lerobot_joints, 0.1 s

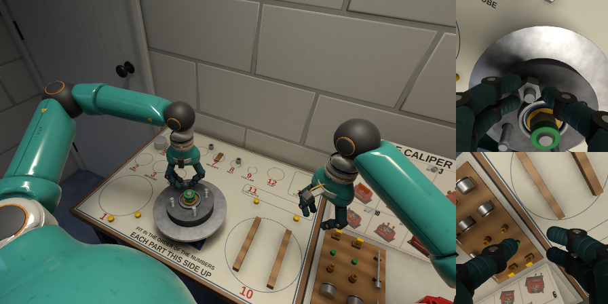R joints 106 86 -46 116 111 -109 5, 423 -267 211, 0 0 -100, 55 84 -1, 28, tips 0 -23 145, 12 22 146, -12 22 146. L joints 124 63 -77 117 -74 89 15, 430 102 133, 0 1 -100, 39 -92 -1, 20, tips 0 18 145, 12 -19 146, -12 -19 146. Torso joints 374. Base. Camera 24 -195 710, 68 28 -67, 42 -91 5
{"right_j1.pos": 105.8, "right_j2.pos": 85.6, "right_j3.pos": -46.1, "right_j4.pos": 116.2, "right_j5.pos": 111.5, "right_j6.pos": -109.1, "right_j7.pos": 4.8, "right_grip.pos": 22, "right_thumb_x.pos": 0.0, "right_thumb_y.pos": -22.8, "right_thumb_z.pos": 145.3, "right_index_x.pos": 11.5, "right_index_y.pos": 22.5, "right_index_z.pos": 146.5, "right_middle_x.pos": -11.5, "right_middle_y.pos": 22.0, "right_middle_z.pos": 146.3, "left_j1.pos": 124.2, "left_j2.pos": 62.7, "left_j3.pos": -76.6, "left_j4.pos": 116.7, "left_j5.pos": -73.9, "left_j6.pos": 89.5, "left_j7.pos": 14.9, "left_grip.pos": 16, "left_thumb_x.pos": 0.0, "left_thumb_y.pos": 18.2, "left_thumb_z.pos": 145.2, "left_index_x.pos": 11.5, "left_index_y.pos": -18.6, "left_index_z.pos": 146.5, "left_middle_x.pos": -11.5, "left_middle_y.pos": -19.3, "left_middle_z.pos": 146.2, "t1.pos": 373.9, "forward.pos": 0.0, "left.pos": 0.0, "turn_left.pos": 0.0}

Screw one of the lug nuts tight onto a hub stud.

{"right_j1.pos": 106.0, "right_j2.pos": 85.6, "right_j3.pos": -46.0, "right_j4.pos": 116.1, "right_j5.pos": 111.6, "right_j6.pos": -109.3, "right_j7.pos": 4.8, "right_grip.pos": 22, "right_thumb_x.pos": 0.0, "right_thumb_y.pos": -22.1, "right_thumb_z.pos": 145.4, "right_index_x.pos": 11.5, "right_index_y.pos": 21.8, "right_index_z.pos": 145.9, "right_middle_x.pos": -11.5, "right_middle_y.pos": 21.9, "right_middle_z.pos": 146.2, "left_j1.pos": 126.1, "left_j2.pos": 63.2, "left_j3.pos": -78.8, "left_j4.pos": 116.5, "left_j5.pos": -73.0, "left_j6.pos": 88.2, "left_j7.pos": 43.7, "left_grip.pos": 13, "left_thumb_x.pos": 0.0, "left_thumb_y.pos": 18.6, "left_thumb_z.pos": 145.2, "left_index_x.pos": 11.5, "left_index_y.pos": -14.1, "left_index_z.pos": 146.4, "left_middle_x.pos": -11.5, "left_middle_y.pos": -15.9, "left_middle_z.pos": 146.2, "t1.pos": 372.8, "forward.pos": 0.0, "left.pos": 0.0, "turn_left.pos": 0.0}
